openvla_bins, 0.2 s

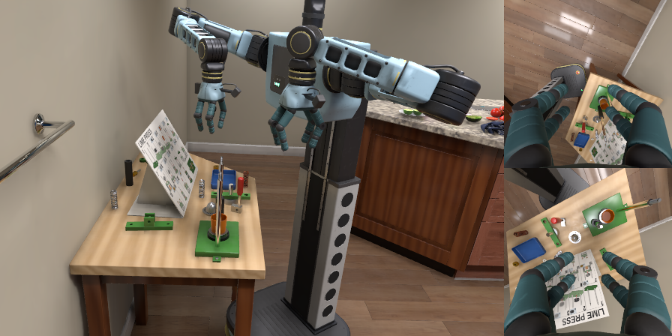R -125 -130 1197, -7 92 39, -36 34 -87, 39, tips 19 -28 131, 19 28 132, -19 28 131, -19 -28 131. L 101 -62 912, -6 92 39, -93 10 -36, 54, tips 18 35 131, 19 -35 131, -19 -36 131, -19 35 131. Base. Camera 1455, 6 -92 -39

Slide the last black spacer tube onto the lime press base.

117 116 140 128 166 147 88 128 128 128 128 127 128 128 128 128 128 128 128 128 128 128 128 128 128 123 128 128 128 128 128 128 128 128 128 128 128 128 128 128 128
